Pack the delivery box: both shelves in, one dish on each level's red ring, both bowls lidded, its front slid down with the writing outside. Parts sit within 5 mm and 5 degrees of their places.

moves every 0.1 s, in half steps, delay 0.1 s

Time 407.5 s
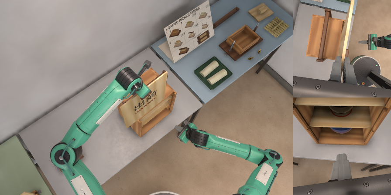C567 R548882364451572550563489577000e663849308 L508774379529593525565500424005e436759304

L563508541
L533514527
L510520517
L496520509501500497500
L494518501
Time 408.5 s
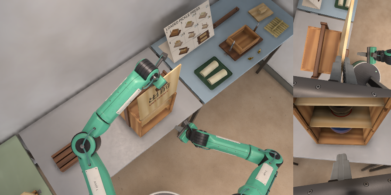C567 R549882364451572550563489577000e663849308 L520781389529592525565500424005e445762310

hold
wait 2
L496496493
L493498493
hold
hold
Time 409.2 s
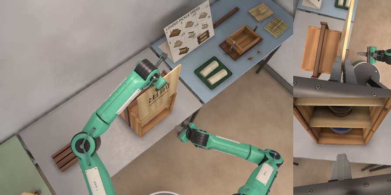C567 R549882364451572550563489577000e663849308 L519781389530592525565500424005e444762309

hold
L498496497
L498498497
L497500499
L497504502
L497506502
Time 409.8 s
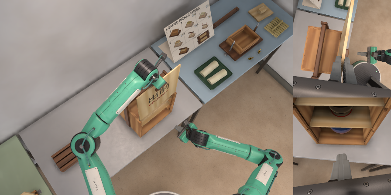C567 R549882364451572550563489577000e663849308 L519782390530592525565500424005e445762310

L497508502500498500500
L497508499
L498506497
L497506495
L497508495
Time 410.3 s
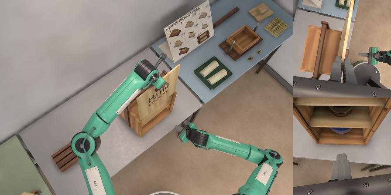C567 R549882364451572550563489577000e663849308 L519785390529592525566500425005e444764310

L494508494
L493506493
L493504493
L495504491
L496506493
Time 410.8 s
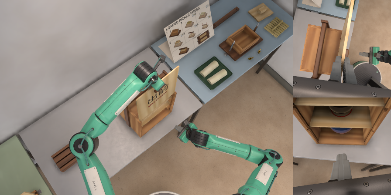C567 R549882364451572549563489577000e663849308 L518787390530592526566500425005e442765310

L497508495
L498510497
L498510497
L497506495
L497504495
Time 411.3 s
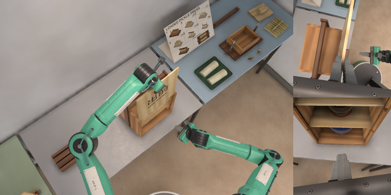C567 R549882364451572549563489577000e663849308 L518790390529592525566500425006e441767310

hold
hold
hold
L498500497
L501506497499500503500
L504516500
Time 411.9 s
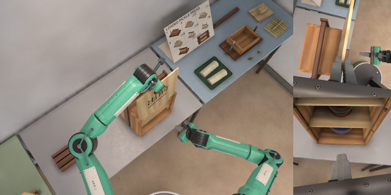C567 R548882364451572550563489577000e663849308 L519792390529592525566500425006e441767310

L506526501498500504500
L508536505496500505500
L509544504
L508552502498500504500
L506556501
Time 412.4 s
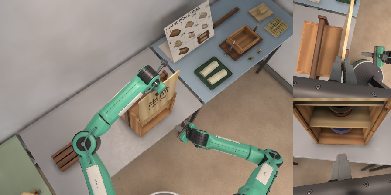C567 R549882364451572549563489577000e663849308 L521804392525594523566501425006e444771313

L502564499498500501500
L499572498
L498578497
L498578497
L498578497
